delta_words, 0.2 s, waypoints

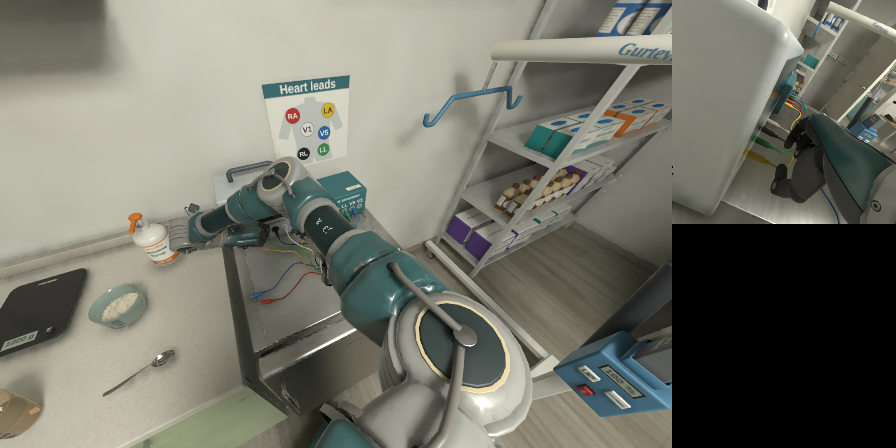R -251 553 487, 16 94 31, 87 -28 41, 15, tips 16 25 106, 17 65 108, 6 44 66, -10 43 58, -22 40 53. Base. Head -53 44. Camera 1471, 0 70 71, 100 0 0

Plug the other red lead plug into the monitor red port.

R right 15 up 5 near 43 tipnear 1 ccw 5 tipleft 2 open 10t500495499i499508500m500500506r500498506l501499504 B500500500
